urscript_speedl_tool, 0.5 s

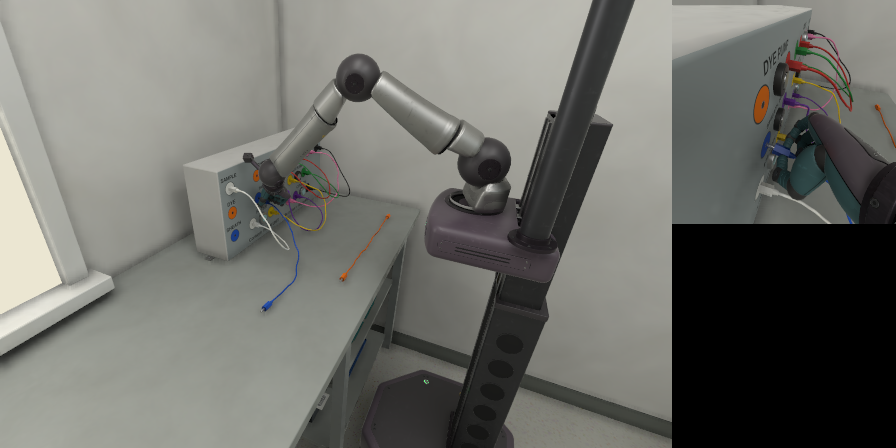R -224 479 1073, -47 85 24, 44 0 90, 2, tips 19 34 105, 19 58 107, 7 45 61, -10 44 55, -22 42 50. Base. Camera 1455, 2 45 89, 100 -4 0

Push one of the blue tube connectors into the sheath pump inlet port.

speedl(in_tool([0.015, -0.002, 0.000, 0.00, 0.00, 0.00]), a=5)
rq_move(255)
set_thumb([0.000, 0.010, -0.006])
set_index([0.003, -0.007, -0.004])
set_middle([0.000, -0.001, 0.002])
set_ring([0.000, 0.000, 0.000])
set_little([0.000, 0.000, 0.000])
set_base([0.000, 0.000, 0.000])
